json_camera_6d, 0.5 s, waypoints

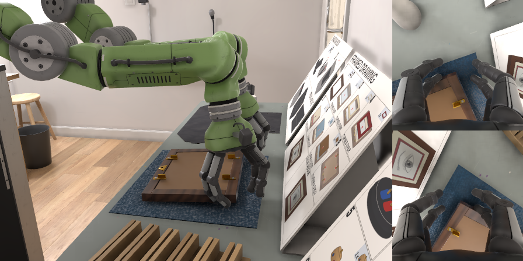R 83 121 714, 18 97 16, -93 22 -28, 54, tips 19 -35 147, 18 35 147, -18 42 147, -18 -35 147. L 129 39 943, 23 88 42, 82 6 -57, 54, tips 18 35 146, 18 -35 146, -18 -41 147, -18 35 147. Base. Camera 383, -4 -94 -33
{"right": {"position": [0.083, 0.121, 0.714], "rotation": [0.309, 0.098, -0.946, -0.935, 0.216, -0.283], "gripper": 0.054, "thumb": [0.019, -0.035, 0.147], "index": [0.018, 0.035, 0.147], "middle": [-0.018, 0.042, 0.147], "ring": [-0.018, -0.035, 0.147]}, "left": {"position": [0.129, 0.039, 0.943], "rotation": [0.523, -0.477, 0.706, 0.820, 0.056, -0.570], "gripper": 0.054, "thumb": [0.018, 0.035, 0.146], "index": [0.018, -0.035, 0.146], "middle": [-0.018, -0.041, 0.147], "ring": [-0.018, 0.035, 0.147]}, "base": [0.000, 0.000, 0.000]}

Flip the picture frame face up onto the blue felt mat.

{"right": {"position": [0.100, 0.043, 0.680], "rotation": [0.279, 0.060, -0.958, -0.923, 0.290, -0.251], "gripper": 0.054, "thumb": [0.019, -0.034, 0.146], "index": [0.018, 0.035, 0.147], "middle": [-0.018, 0.028, 0.145], "ring": [-0.018, -0.034, 0.147]}, "left": {"position": [0.145, -0.036, 0.904], "rotation": [0.497, -0.501, 0.709, 0.809, -0.028, -0.587], "gripper": 0.054, "thumb": [0.019, 0.036, 0.147], "index": [0.018, -0.035, 0.146], "middle": [-0.018, -0.029, 0.146], "ring": [-0.018, 0.036, 0.147]}, "base": [0.000, 0.000, 0.000]}
